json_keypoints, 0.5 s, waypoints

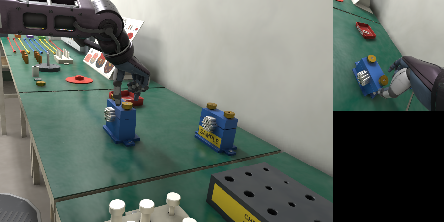R 565 -271 109, 0 0 -100, 64 77 0, 31, tips 13 10 104, 13 71 105, 5 37 63, -9 34 56, -18 33 51. Base. Camera 576 -932 312, 12 94 -32, 99 -9 11
{"arm": {"points": [564.6, -270.8, 228.8, 548.5, -290.6, 108.7, 581.5, -251.4, 108.8], "thumb": [13.0, 9.8, 104.5], "index": [12.8, 70.8, 105.1], "middle": [5.4, 36.5, 62.6], "ring": [-8.5, 34.2, 55.8], "little": [-18.1, 33.1, 50.5]}, "base": [0.0, 0.0, 0.000]}

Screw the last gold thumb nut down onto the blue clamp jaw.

{"arm": {"points": [564.3, -271.0, 218.6, 551.9, -286.3, 98.6, 577.6, -255.8, 98.6], "thumb": [12.9, 14.7, 104.5], "index": [12.8, 62.3, 105.1], "middle": [5.2, 36.1, 62.5], "ring": [-8.5, 34.3, 55.6], "little": [-18.1, 33.1, 49.5]}, "base": [-0.1, 0.0, 0.000]}
